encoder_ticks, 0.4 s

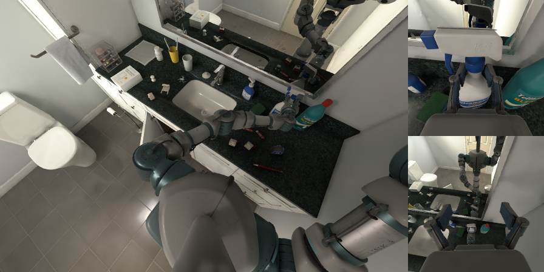R joints 134 6 -70 33 70 -78 17, 646 -112 1706, 90 10 -41, 15 -99 8, 96. L joints 70 -10 -84 46 -8 -60 -91, 750 -82 1097, 96 8 -26, 8 -100 0, 40. Torso joints 484. Base. Head 35 66. Camera 39 32 1764, 32 23 -92, 58 -82 0
3573,2118,1248,2424,2839,1158,2237,96,2850,1939,1098,2573,1963,1367,1013,40,484,0,0,2048,2449,2803

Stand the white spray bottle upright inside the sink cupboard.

3573,2118,1248,2424,2839,1158,2237,96,2850,1940,1098,2573,1963,1367,1012,0,484,0,0,2048,2449,2803
